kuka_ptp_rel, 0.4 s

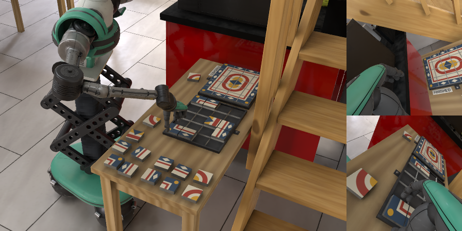R joints 67 84 -75 109 113 -51 -61, 429 -300 54, 1 -2 -100, 33 94 -1, 63, tips 15 8 125, 24 85 125, 6 85 126, -10 41 59, -22 41 53. L joints 85 61 -33 114 72 -107 39, 479 276 382, 0 0 -100, -100 0 0, 96, tips 15 12 123, 21 -106 124, 4 -106 125, -13 -107 122, -28 -104 102. Torso joints 211. Camera 625 -1619 1081, -12 79 -60, 99 15 1

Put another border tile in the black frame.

R: PTP_REL {A1 -3.15, A2 12.66, A3 -0.73, A4 -3.29, A5 14.03, A6 -4.32, A7 -20.07}
R: GRIP(63.1)
R: SET_ring({ring_x 0.2, ring_y -0.3, ring_z 5.3})
R: SET_little({little_x 0.5, little_y -1.5, little_z 4.6})
L: PTP_REL {A1 -0.07, A2 0.05, A3 0.01, A4 -0.09, A5 0.00, A6 0.10, A7 -0.10}
